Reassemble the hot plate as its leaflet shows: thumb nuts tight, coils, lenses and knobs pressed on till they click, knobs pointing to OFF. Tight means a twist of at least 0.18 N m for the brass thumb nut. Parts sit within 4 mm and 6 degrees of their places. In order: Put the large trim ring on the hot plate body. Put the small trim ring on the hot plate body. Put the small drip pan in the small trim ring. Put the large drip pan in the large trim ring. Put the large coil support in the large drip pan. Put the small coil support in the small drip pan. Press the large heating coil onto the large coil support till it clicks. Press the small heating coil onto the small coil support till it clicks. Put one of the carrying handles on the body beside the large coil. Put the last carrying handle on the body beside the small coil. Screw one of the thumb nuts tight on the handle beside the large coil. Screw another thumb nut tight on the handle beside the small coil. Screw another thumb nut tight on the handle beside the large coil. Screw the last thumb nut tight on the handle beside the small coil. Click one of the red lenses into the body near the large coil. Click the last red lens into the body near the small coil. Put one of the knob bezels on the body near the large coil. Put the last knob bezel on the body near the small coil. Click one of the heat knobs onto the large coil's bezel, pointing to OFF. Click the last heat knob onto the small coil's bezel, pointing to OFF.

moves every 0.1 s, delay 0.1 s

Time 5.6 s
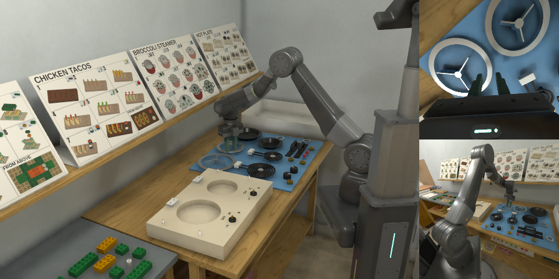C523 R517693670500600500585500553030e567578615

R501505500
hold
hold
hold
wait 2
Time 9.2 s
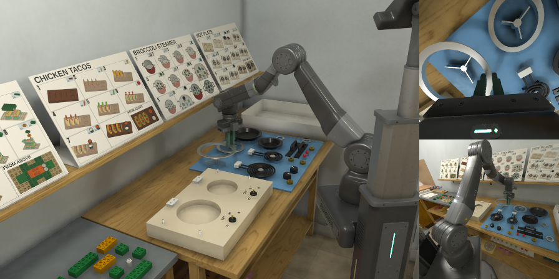C523 R516682666500600500585500553013e570573610

R487485448500492500500
R485491441500490500500
R484496438499490500500
R485499438499491501500
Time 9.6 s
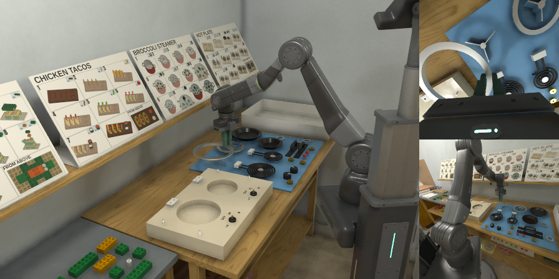C523 R510675642500600501577499564013e573565594

R485502439499491501500
R485503439500491500500
R484503439500492500500
R484503439499492500500
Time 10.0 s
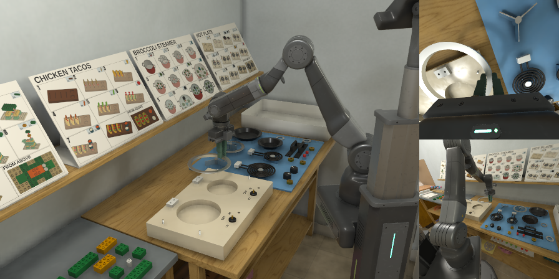C523 R504676615500600501568499574013e571563581

R485503439499491500500
R485503440499492500500
R486503443499492501500
R487503447499493501500
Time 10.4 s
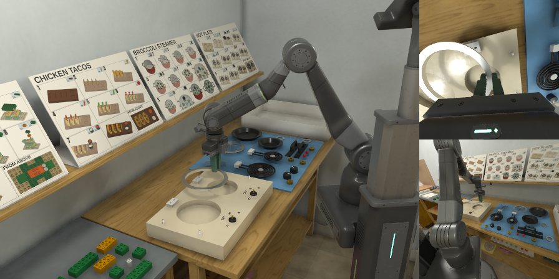C523 R498678592501600501559499580013e570563572

R488503453499493500500
R490503459499494500500
R491504466499495501500
R494506472500495501500
